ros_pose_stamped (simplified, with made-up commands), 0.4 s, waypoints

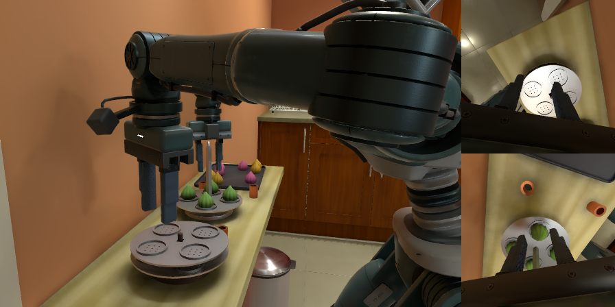R 468 -67 956, -5 8 -100, -84 -54 0, 38. L 408 358 1004, 2 0 -100, 82 -57 2, 46. Base. Camera 188 800 1188, 24 -95 -21, -97 -25 1
right_pose: {position: {x: 0.4680, y: -0.0670, z: 0.9557}, orientation: {x: -0.877, y: 0.478, z: 0.042, w: 0.024}}
right_gripper: {position: 0.0384}
left_pose: {position: {x: 0.4079, y: 0.3580, z: 1.0038}, orientation: {x: 0.886, y: 0.463, z: 0.007, w: 0.006}}
left_gripper: {position: 0.0463}
base: {forward: 0.0000, left: 0.0000, turn_left: 0.000}

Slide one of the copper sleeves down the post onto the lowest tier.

right_pose: {position: {x: 0.4894, y: -0.0998, z: 0.9480}, orientation: {x: -0.768, y: 0.617, z: 0.135, w: 0.108}}
left_pose: {position: {x: 0.4080, y: 0.3578, z: 1.0039}, orientation: {x: 0.886, y: 0.463, z: 0.007, w: 0.006}}
